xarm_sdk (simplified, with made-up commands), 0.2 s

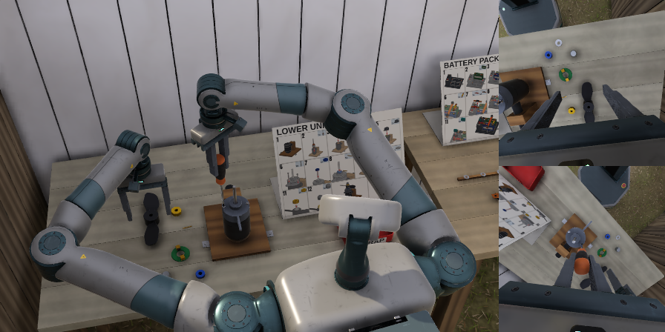R 570 163 1166, 1 -1 -100, -51 86 -1, 29. L 590 374 1027, 0 0 -100, 9 100 0, 99. Camera -557 356 2287, 69 -17 -70, -27 -96 -3
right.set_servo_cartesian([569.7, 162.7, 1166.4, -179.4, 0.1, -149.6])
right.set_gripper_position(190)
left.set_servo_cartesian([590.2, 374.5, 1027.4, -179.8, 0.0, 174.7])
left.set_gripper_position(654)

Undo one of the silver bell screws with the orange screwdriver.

right.set_servo_cartesian([569.8, 162.6, 1171.4, -179.8, -0.1, -175.1])
right.set_gripper_position(1)
left.set_servo_cartesian([589.9, 374.5, 1027.8, -179.8, 0.0, 174.7])
